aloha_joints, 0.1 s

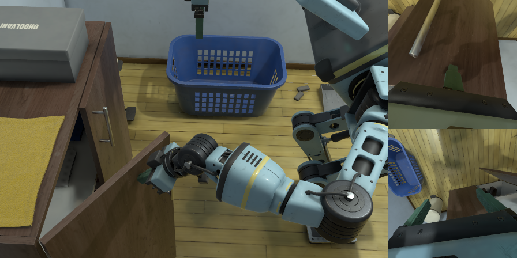R joints 157 19 -90 80 -68 102 -117, 568 -79 892, 0 0 -100, 0 100 0, 110. L joints 138 68 -95 97 80 -50 18, 688 387 752, 65 -18 -74, 27 96 0, 0. Torso joints 155. Camera 540 994 1628, 3 -66 -75, -100 -5 1
[2.409, 1.181, -1.651, 1.690, 1.402, -0.865, 0.314, 0.00, 2.745, 0.333, -1.569, 1.394, -1.180, 1.783, -2.036, 1.00, 0.155]

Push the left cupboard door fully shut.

[2.375, 1.069, -1.666, 1.647, 1.177, -0.757, 0.576, 0.00, 2.744, 0.333, -1.569, 1.393, -1.179, 1.783, -2.037, 1.00, 0.155]
